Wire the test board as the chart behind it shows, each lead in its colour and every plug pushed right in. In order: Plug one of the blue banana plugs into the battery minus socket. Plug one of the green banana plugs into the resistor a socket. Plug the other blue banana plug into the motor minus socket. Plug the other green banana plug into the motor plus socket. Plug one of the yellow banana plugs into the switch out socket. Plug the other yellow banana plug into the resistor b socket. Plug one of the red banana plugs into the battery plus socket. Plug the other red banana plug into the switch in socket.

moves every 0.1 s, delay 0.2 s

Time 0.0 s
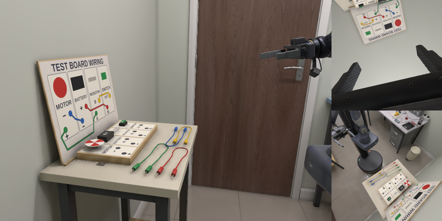C515 R589510469402518496504497400110e637442411

hold
B504496500
B513487500
B524476500
B532468500
B534466500
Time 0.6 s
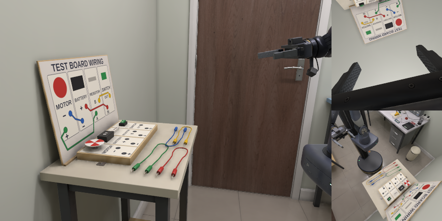C515 R586509472402518496504497400110e635442413

B530471500
B521480500
B509491500
hold
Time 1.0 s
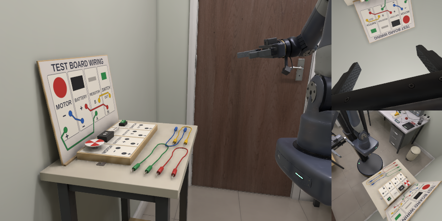C515 R571510487402518496504496400110e621442426

hold
hold
hold
hold
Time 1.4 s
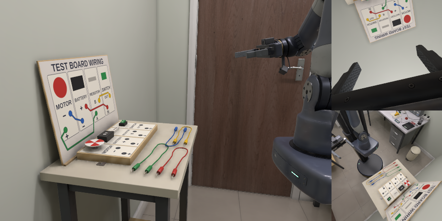C515 R571510487402518496504497400110e619442428

hold
R494503496502495498460
R488507492504490497460
R483511487507485495460
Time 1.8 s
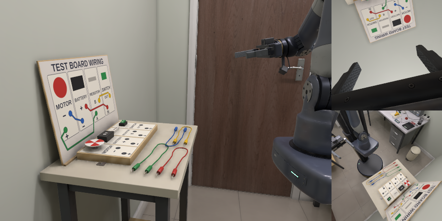C515 R570510487402518495505497400110e619442428

R480514483510481494460
R480517481512478493460
R482519480512476493460
R485521479513475493460
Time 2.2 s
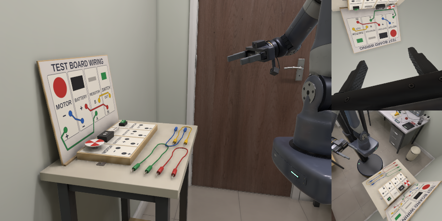C515 R563515481408528474529507405077e618442433

R488521480514476495462
R491520481514476496500
R493520483514476496500
R495520484514476497500
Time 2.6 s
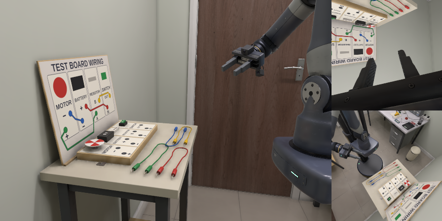C515 R556524472425544450563521425041e615443439

R497520486514476497500
R499519488513475498500
R500518490513475499500
R501518493513475499500
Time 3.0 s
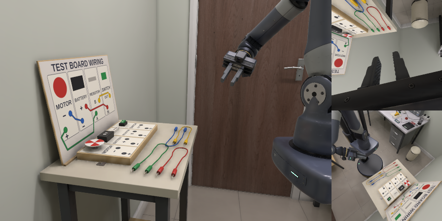C515 R554533466449559437586529458025e611444443

R502517494513475499500
R502517496512474500500
R503516498511474500500
R503515501511474500500
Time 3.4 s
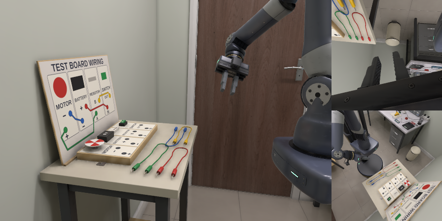C515 R554541462475572436595532500025e605445445

R502514503511474501500
R501512504511474501500
R501511505510474500500
R500511507509473500500
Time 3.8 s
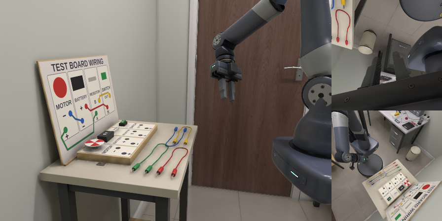C515 R555547463500583444586529542025e600446446

R499510509509473501500
R498508510509473500500
R497506511508473500500
R495506512508472500500
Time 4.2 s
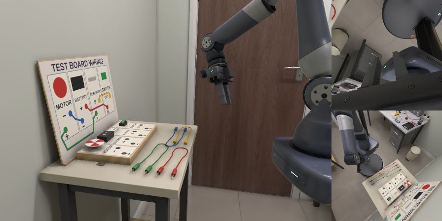C515 R555552466519590460561521576025e594447446

R493505513508472499500
R492503513507473498500
R490502514507473498500
R488501514507473498500
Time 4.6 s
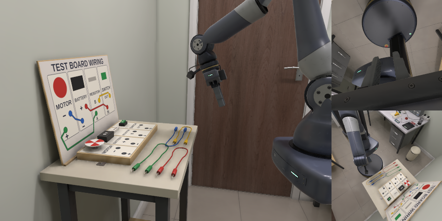C515 R552554472533593482525510596025e589448445

R486499514507472498500
R485498513506473497500
R483497513506473496500
R481496513507473496500
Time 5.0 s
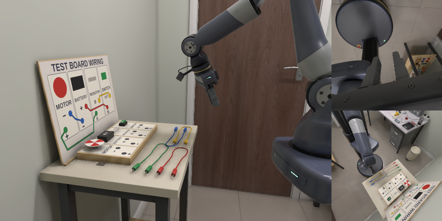C515 R546554478539592507483499599025e584450443

R479494512507473496500
R478492510507473495500
R476492509507473494500
R474491508507473493500
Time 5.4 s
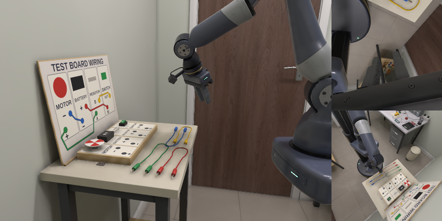C515 R537552483537587532445493583025e580451440

R473489507508473493500
R472488505508474493500
R471488503508475492500
R473488501508477492500
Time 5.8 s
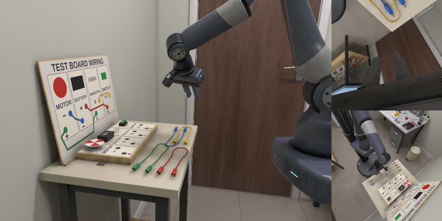C515 R526548486529578555416493554025e576453437

R477489500507481494500
R483492500505486496500
R488495500504491497500
R495497500
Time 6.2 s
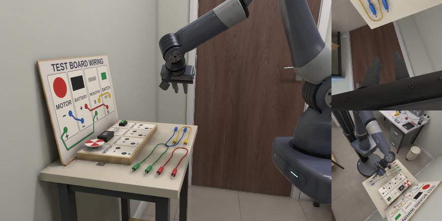C515 R514543487517569570403499524025e573454433

hold
R501499500
hold
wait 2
R502500501
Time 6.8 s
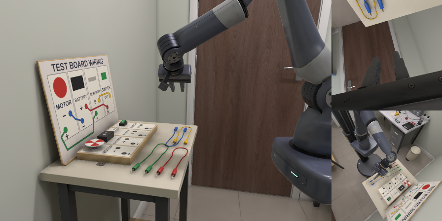C515 R512542486514567573402500519025e572454432

hold
hold
R501499500
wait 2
R501501500
R501506500e501506500
R501514500e501514500
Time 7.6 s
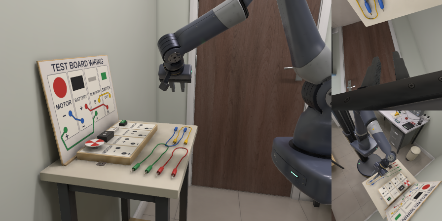C515 R512542486514567573402500519025e573454432

R501520501e500520500
R500524501e498522500
R500524500e498522500
R501522500e500521500
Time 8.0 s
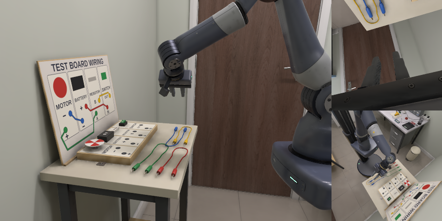C515 R513548486514567573402500519025e572459433

R501521500500499500500e501521500
R501520500e501521500
R500520500e500521500
R500520500e500521500
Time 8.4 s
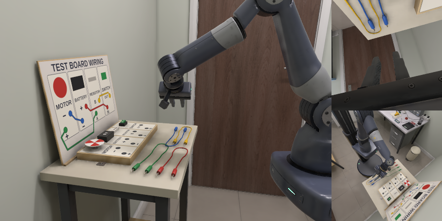C515 R513559487514567573402500519025e572469433

R501520500e500520500
R501518500e501519500
R501516500e502519500
R501511500e503516500
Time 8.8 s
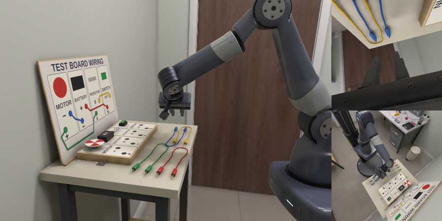C515 R513568486514567573402500519025e572478433

Re502508500
R500500501
hold
hold
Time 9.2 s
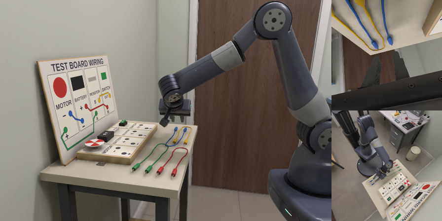C515 R513573486514567573402500519025e573484432

hold
R499507506
R497514512
R496518515499500500500
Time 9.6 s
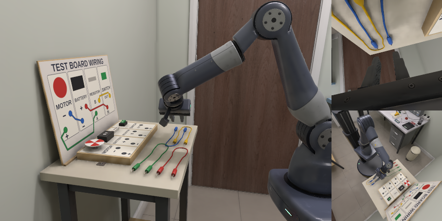C515 R512573487514567573402500518025e573484432

R497517515
R499516513
R501515511
R501511508
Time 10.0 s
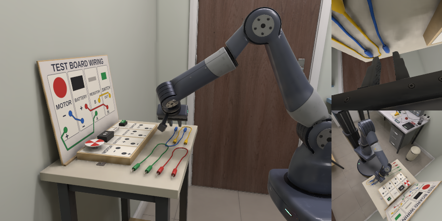C515 R511580493514568572402501519025e568487436

R501507505
hold
R501501501
hold
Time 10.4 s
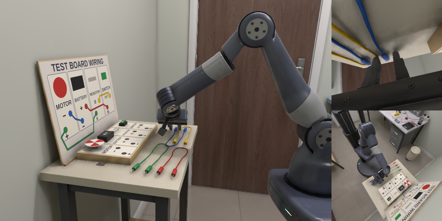C515 R511585496514568572402501519025e565490438

hold
hold
R501500501500499501474
R501499501
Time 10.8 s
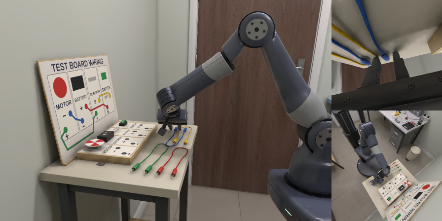C515 R511585496514568572402500519025e565490438

R501499500500500500500
R500498499
R497493496
R494486492499501502500
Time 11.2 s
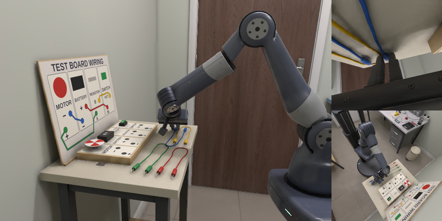C515 R511584496514567573402500518010e566489438

R491479487499503509500
R489475484498506517500
R489475483496508523500
R489477483494508525500
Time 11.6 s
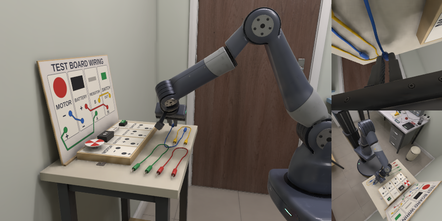C515 R508578492509569571403491521010e568488436

R489480482493508526500
R488483480491508527500
R488487480489508527500
R488489480488507526500
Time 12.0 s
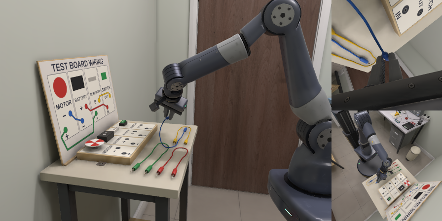C515 R502568484490576565416459535010e579481433

R487492480485506525500
R487494479483506523500
R487496479481506521500
R487498477479506520500
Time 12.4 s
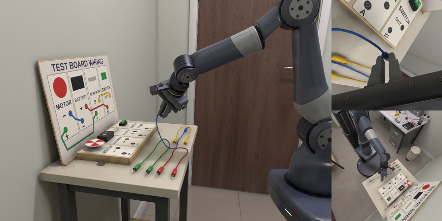C515 R497564475466579552441439553010e589477431

R487500477478506518500
R487500476476506516500
R486501475474506513500
R485501475474507511500
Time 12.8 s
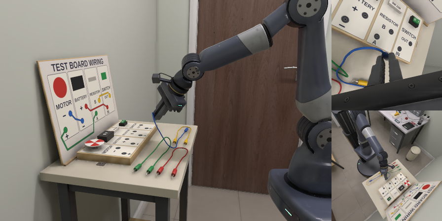C515 R490563465447579531465446577010e594475431

R483502474474508509500
R481503473473509507500
R479504474476508505500
R477506476479507504500
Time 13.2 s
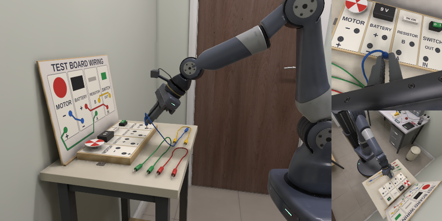C515 R483564454436577507481476595010e592476432

R479507482487505502500
R485507490
R492504495
hold
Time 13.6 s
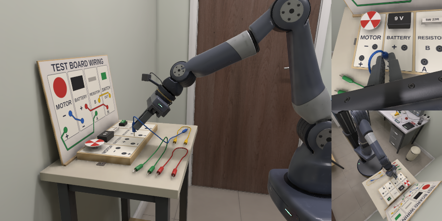C515 R474567446433574494491499600010e585479433

hold
hold
R502504502
R503508504
R503510504
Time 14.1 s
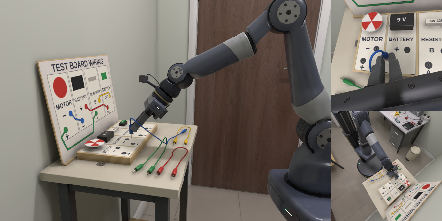C515 R473568445433574494491499600010e583479433

R502509503
R502508501
R501508500
R501509500
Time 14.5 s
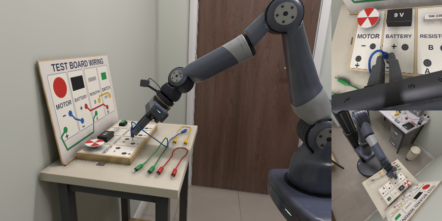C515 R473572446433574494491499600010e581480434

R500510500
R501511500
R501512500
R501514500
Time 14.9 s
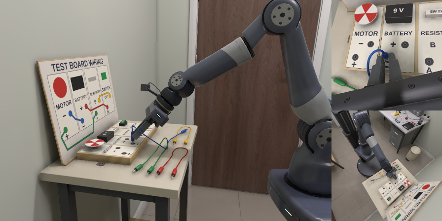C515 R474575446432573494491499600010e579481434

R501517500
R501515500
hold
R501509500
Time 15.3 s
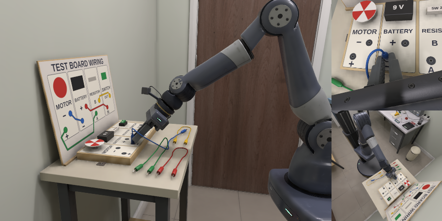C515 R474577446431572494491499600010e578482435

R501505500
R501502500
R501499500
hold
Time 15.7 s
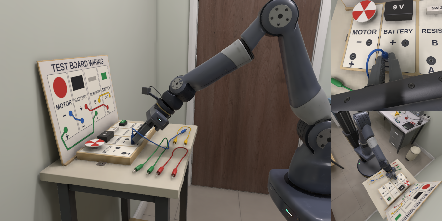C515 R474577446431573494491499600010e578482434

hold
R501498500500500500515
hold
R501499500
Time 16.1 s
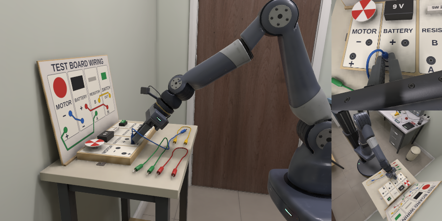C515 R474577446433574494491499600010e578482434

hold
R501499501
R505495501
R511489501499500500500
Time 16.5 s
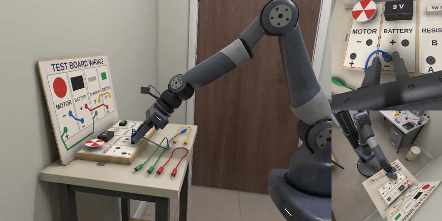C515 R474577446433574494491499600025e578481434

R516484500495503500500
R518482498490507499500
R516483497483511497500
R512487495478514495500
